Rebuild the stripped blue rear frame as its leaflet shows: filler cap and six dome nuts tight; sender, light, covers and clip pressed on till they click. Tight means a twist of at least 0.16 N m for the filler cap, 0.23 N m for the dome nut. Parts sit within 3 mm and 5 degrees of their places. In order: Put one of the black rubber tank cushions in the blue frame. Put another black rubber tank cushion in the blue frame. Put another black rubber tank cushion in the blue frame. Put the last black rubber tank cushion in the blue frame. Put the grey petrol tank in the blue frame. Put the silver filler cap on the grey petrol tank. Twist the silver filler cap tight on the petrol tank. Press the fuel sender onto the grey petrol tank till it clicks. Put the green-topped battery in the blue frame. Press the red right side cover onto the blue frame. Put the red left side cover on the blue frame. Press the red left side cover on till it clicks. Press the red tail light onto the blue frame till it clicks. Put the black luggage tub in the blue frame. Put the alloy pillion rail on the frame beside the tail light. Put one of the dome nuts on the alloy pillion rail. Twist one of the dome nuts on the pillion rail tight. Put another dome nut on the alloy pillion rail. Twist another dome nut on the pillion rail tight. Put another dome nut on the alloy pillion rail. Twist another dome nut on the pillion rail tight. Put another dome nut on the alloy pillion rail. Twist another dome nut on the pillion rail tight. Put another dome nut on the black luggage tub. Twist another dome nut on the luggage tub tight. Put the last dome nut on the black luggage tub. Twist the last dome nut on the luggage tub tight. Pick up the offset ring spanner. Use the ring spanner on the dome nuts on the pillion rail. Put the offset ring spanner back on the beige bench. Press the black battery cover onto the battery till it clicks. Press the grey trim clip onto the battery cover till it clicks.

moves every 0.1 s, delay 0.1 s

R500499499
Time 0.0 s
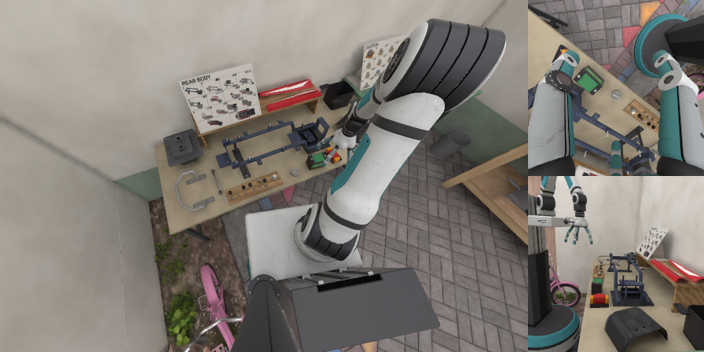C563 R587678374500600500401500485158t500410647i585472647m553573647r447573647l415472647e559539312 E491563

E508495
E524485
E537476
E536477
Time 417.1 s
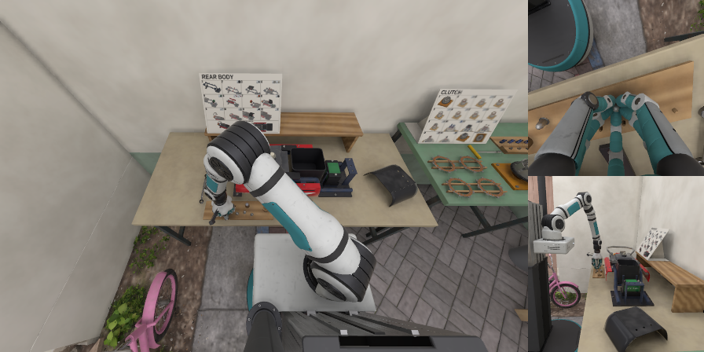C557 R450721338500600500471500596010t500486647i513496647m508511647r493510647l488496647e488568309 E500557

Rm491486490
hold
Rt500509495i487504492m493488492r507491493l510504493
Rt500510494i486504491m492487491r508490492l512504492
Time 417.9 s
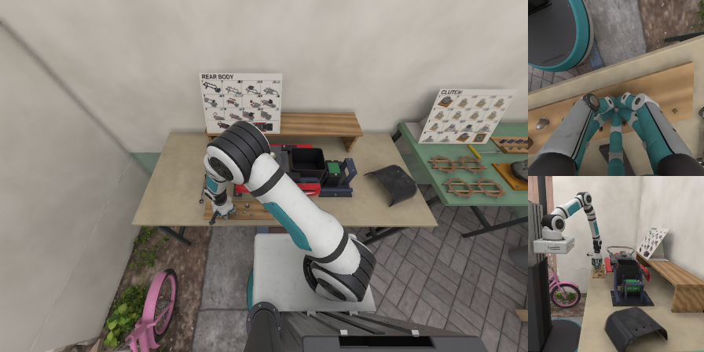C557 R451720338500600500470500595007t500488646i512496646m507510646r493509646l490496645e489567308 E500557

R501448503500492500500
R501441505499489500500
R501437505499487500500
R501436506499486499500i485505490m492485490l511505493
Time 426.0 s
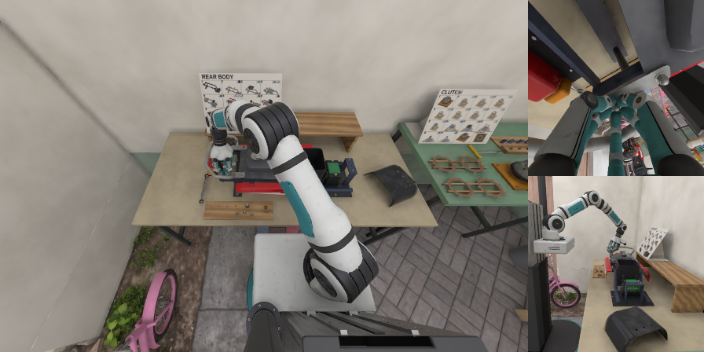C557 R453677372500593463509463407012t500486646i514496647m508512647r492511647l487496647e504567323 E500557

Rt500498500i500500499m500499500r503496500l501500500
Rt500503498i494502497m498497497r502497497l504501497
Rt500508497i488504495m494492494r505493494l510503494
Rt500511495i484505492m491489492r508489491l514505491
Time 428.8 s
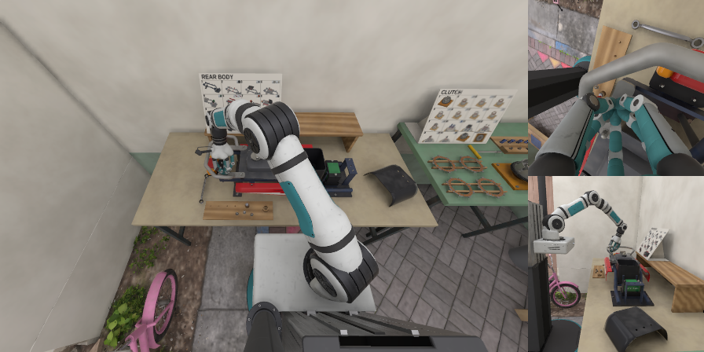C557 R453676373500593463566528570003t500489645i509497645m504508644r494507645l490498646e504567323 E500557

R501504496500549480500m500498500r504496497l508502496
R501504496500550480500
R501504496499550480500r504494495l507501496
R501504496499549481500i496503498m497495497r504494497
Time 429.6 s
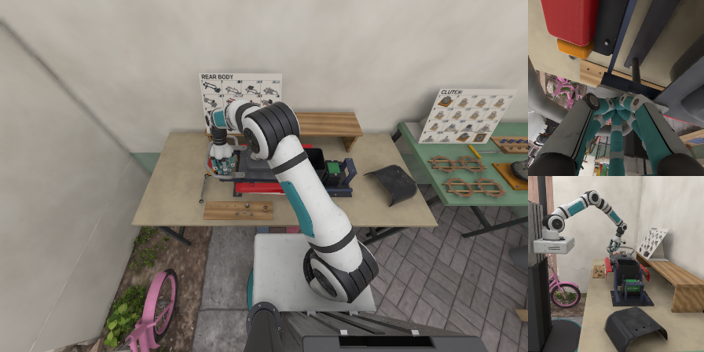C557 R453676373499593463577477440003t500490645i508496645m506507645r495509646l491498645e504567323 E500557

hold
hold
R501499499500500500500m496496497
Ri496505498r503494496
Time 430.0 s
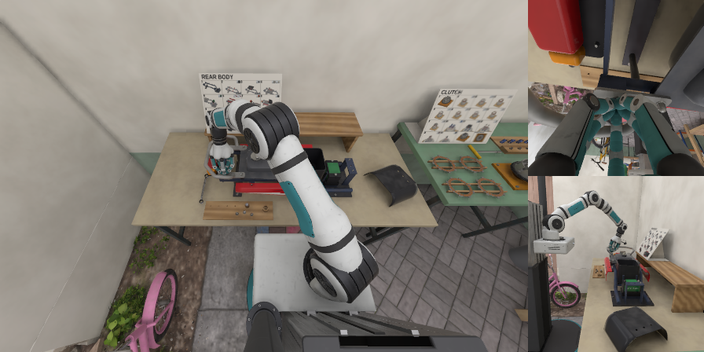C557 R453676373500593463569473433004t500491644i509496645m507508645r494509646l491498645e504567323 E500557

Ri495503497
Ri495503497
R501499499500500500500r504494496
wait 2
Rt500502499i496503497
hold
R501501498t500501499i497503498m496496498r503495497l504502498
R501503496500499501500t500497500i502501499m499501499r500500498l499500499
R501503496t500493501i508500501m502505500r497504500l493498501
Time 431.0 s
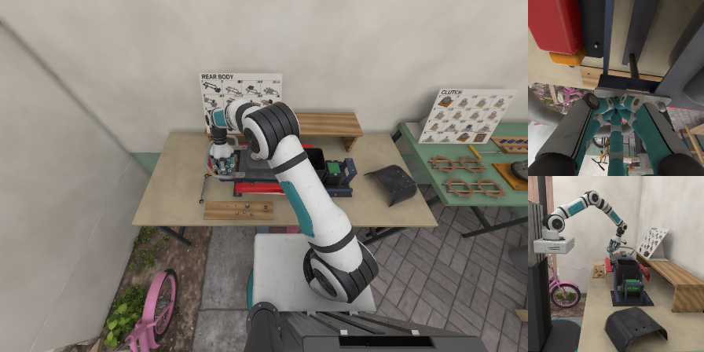C557 R453676373500593463569473433006t500489645i510497645m507508646r494509646l490497646e504567323 E500557

R501502496500499500500t500492501i510499502m503506501r496506501l492498501
R501500497500499500500t500495501i509498502m503506501r496506501l493498501
R501497499500499501500i504498501m502503501r497504501l497499500
R501497499500487506500i501499500r496505502l499499500
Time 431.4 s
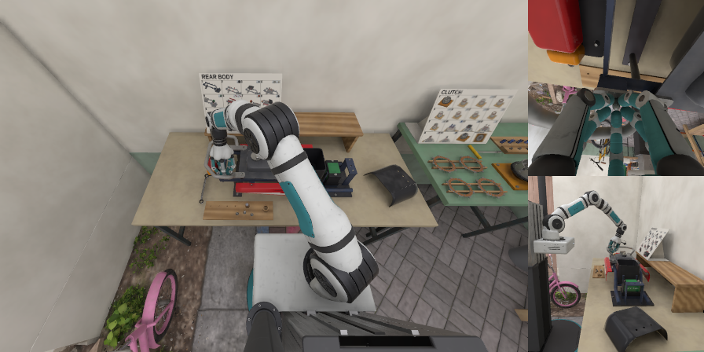C557 R453677372500593463570473434017t500481646i519496647m509514646r493511645l483495646e504567323 E500557

R501498498500468513500i499500500r495505503
R501499498500455518500
R501499499500452519500t500501500i499500500r496504502
R501499499500452520500r498502501
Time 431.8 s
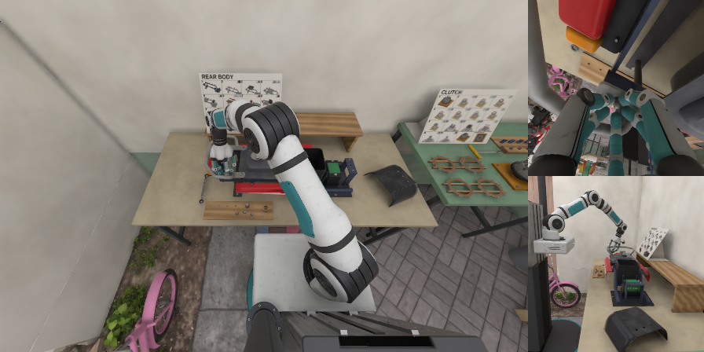C557 R453677372500593462596490475021t500481646i519495647m510515647r489516647l483494646e504567323 E500557

R501499499500452520500i499499500m501500500r501499500l499501501
R502499498500451520500i499499500r502498499
R502499498501451520500l495501502
R501499498500452520500
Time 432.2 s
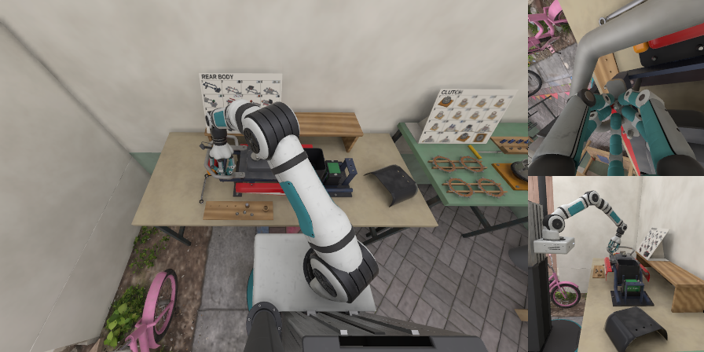C557 R453677372500593462592515536021t500482646i518494647m510515647r488516647l486494645e504567323 E500557

R501499498500452519500l495500502
R501500499500452520500
R501499499500451520500l500499500
R501499500500451520500
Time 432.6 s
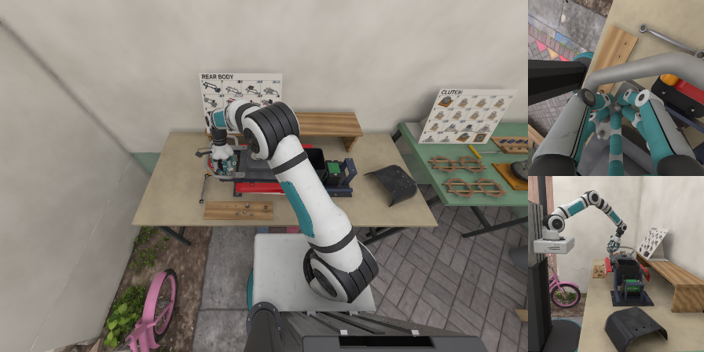C557 R453677372500593462539535585020t500482646i518494647m511515647r489515647l481495647e504567323 E500557

R501499499501452520500
R501499499500452519500l501500500
R501498499500452519500
R501499499500452520500
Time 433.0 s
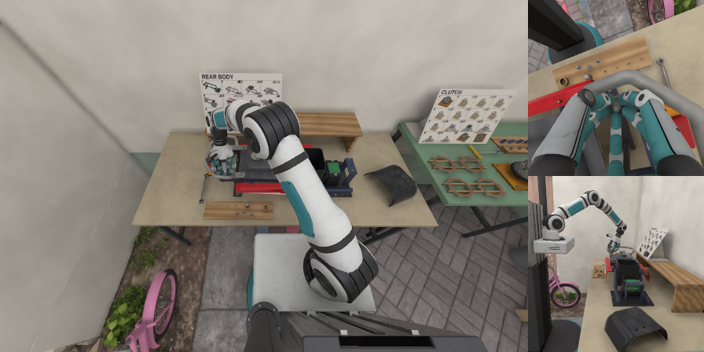C557 R453677372500593463463535586020t500482646i518494647m511515647r489515647l482494647e504567323 E500557

R501499499500452520500
R501499499500451519500
R501499498500451519500
R501499497500451520500
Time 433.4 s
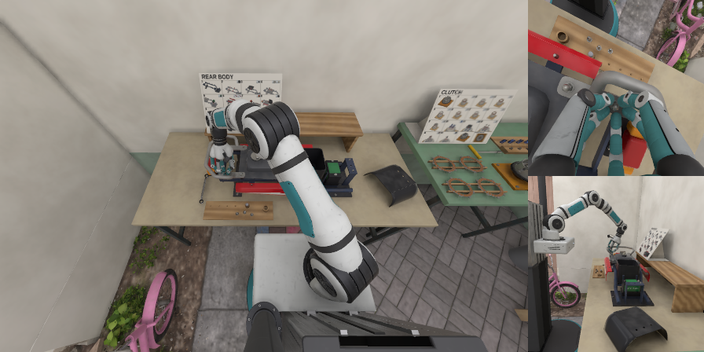C557 R453677372500593462405512530020t500482646i515497645m511515647r489515647l483494647e504567323 E500557

R501499497500452520500i503497502
R502499498501452520500i504497502
R501499499501452520500
R501499500500451519500i501500500
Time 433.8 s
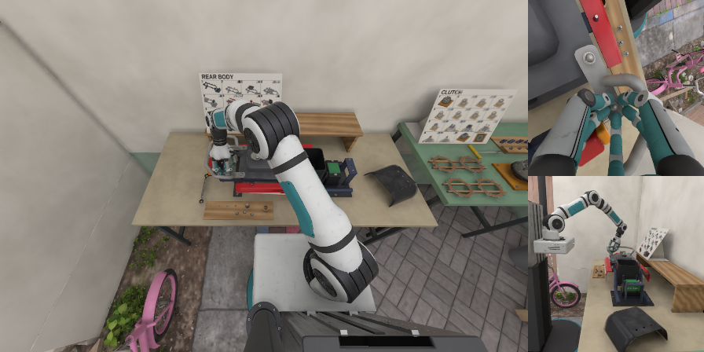C557 R453677372499593462406487469020t500482646i517494647m511515647r489515647l483494647e504567323 E500557

R501499499500451519500i499501500
R501500498500452520500m504501501
R501500497500452520500m504502502
R502501498501451519500m504503502
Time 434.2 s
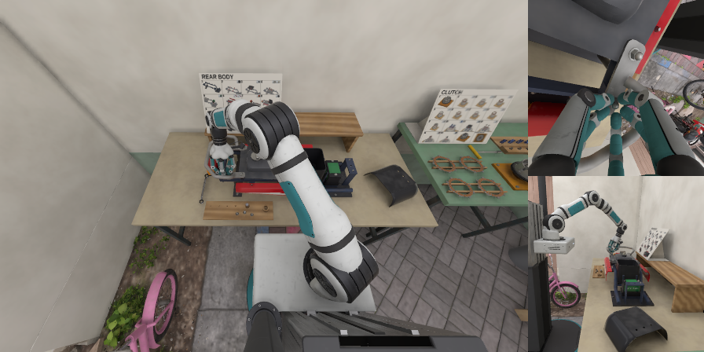C557 R453676372499593462456466417018t500482646i517494647m508513645r489515647l483494647e504567323 E500557

R501502498501453519500m503503502
R501501499500468513500
R501500499500486506500m499500499
hold
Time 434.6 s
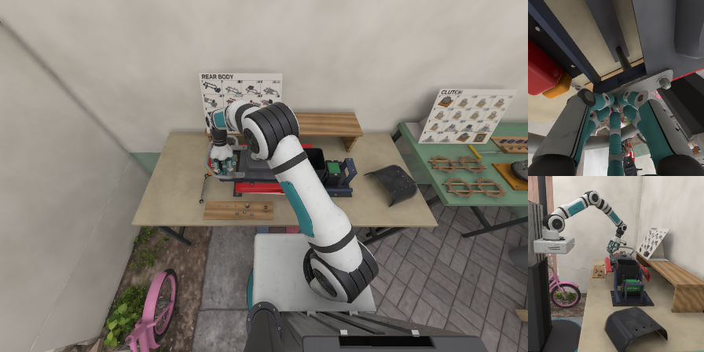C557 R453677372500593462521463409020t500482646i517494647m512515647r489512646l483494647e504567323 E500557

Rr500503501
Ri498501499r501502501l502501499
Rt500504501i495502500m498497501r503499501l505502500
Ri495502500r503498501l505502500
Rt500505500i495502500m497496500r503497500l505502500
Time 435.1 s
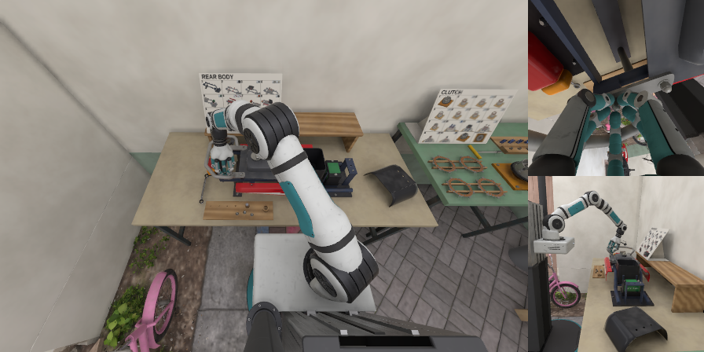C557 R453678372500593463524464410018t500483647i515495647m510514646r490512646l484495647e504567323 E500557

Rt500499499i499500499m496495499r503496500l506502499
Rm496495500r503496500l506502500
Rm497496500r503495500l501500500
Rm500500499r504495501l500500499
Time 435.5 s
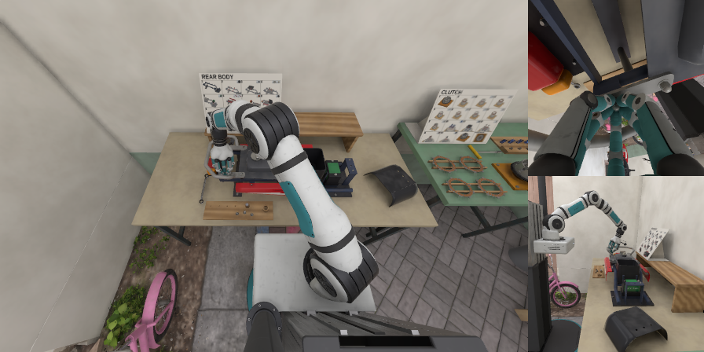C557 R453677372500593463524464410011t500484647i514495647m507510647r493509647l489496648e504567323 E500557

Rt500505498i492503496m496494495r504495495l508503495
Rt500509496i487505493m492490492r508490491l514505492
R501500500500502499500t500511494i483506490m490486490r510487487l518506489
R502499500500517493500t500509495
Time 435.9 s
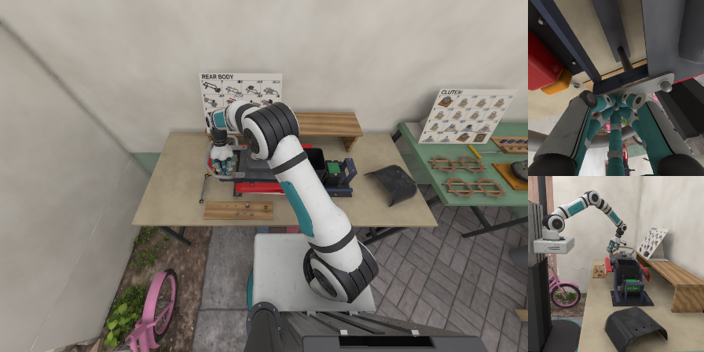C557 R453678372500593463524464410007t500486646i514496647m506509646r494507647l490497647e504567323 E500557

R502499500500536485500i483504490l517505489
R502499500500547481500r509488490
R502499500500550480500r508488491
R503499500500550480500m490487490r507489492l516505490
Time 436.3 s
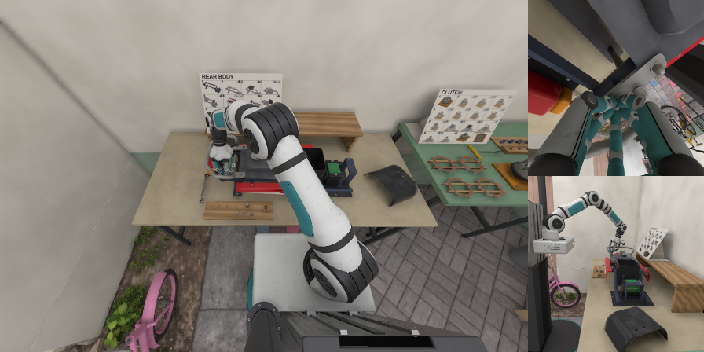C557 R453678372499593463469464412005t500487645i514496647m507508646r496507646l491497647e504568323 E500557

R504499499500549480500
R504499499500549480500t500507496i481505488l517503490
R503499498499549480500
R503499498499549480500
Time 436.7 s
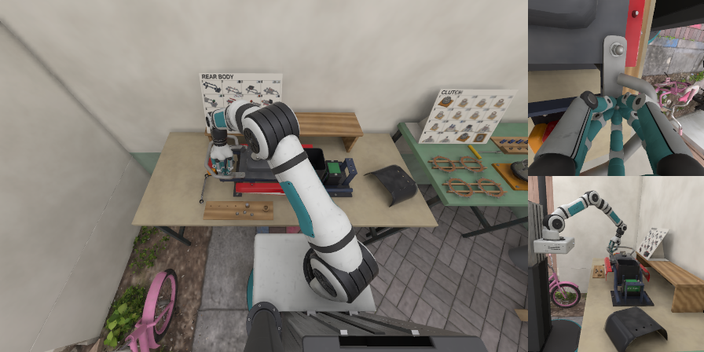C557 R453678372499593463416479450005t500487645i513497647m507508646r496507646l490499647e505567323 E500557

R503500497499549479500i483504489r506489493l518500489
R503500497499549479500m490488490r505489493l519499489
R503500497499549480500l519498489
R503500496499549480500m490489491r506491493
